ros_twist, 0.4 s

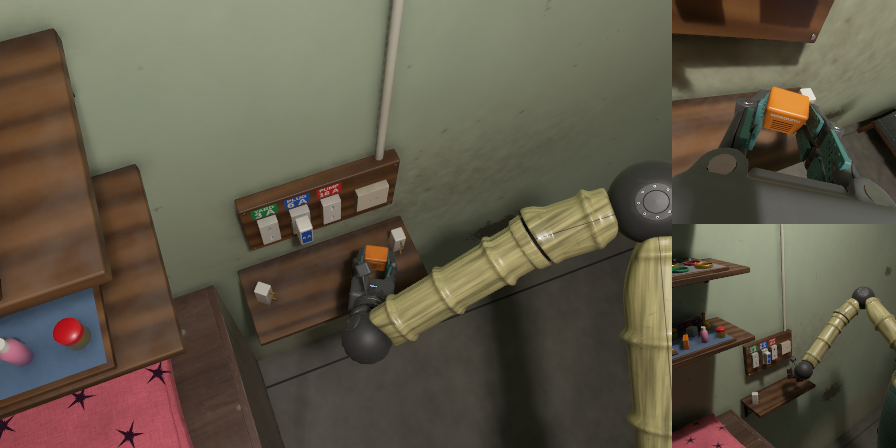R 728 -240 103, 58 -59 -56, -71 -70 0, 47. Base. Camera 427 83 1177, 35 -26 -90, -60 -80 0

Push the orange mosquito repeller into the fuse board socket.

twist: {linear: {x: -0.007, y: -0.030, z: 0.169}, angular: {x: 0.00, y: -0.02, z: 0.64}}
gripper: {position: 0.037}
cmd_vel: {linear: {x: 0.000, y: 0.000}, angular: {z: 0.000}}
